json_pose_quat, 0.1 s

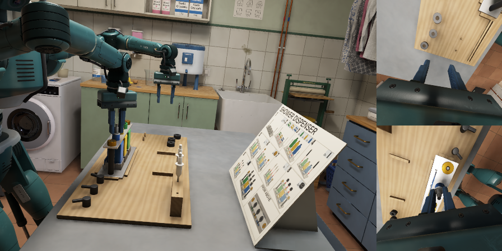R 410 -72 149, 0 1 -100, -85 -53 -1, 19. L 541 314 182, 0 -1 -100, -100 -8 0, 47. Base. Camera 590 -981 426, 5 96 -26, 99 -2 10
{"right": {"position": [0.410, -0.072, 0.149], "rotation": [0.003, -0.874, 0.485, 0.000], "gripper": 0.019}, "left": {"position": [0.541, 0.314, 0.182], "rotation": [0.002, 0.734, -0.679, 0.003], "gripper": 0.047}, "base": [0.000, 0.000, 0.000]}

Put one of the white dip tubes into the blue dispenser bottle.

{"right": {"gripper": 0.026}}
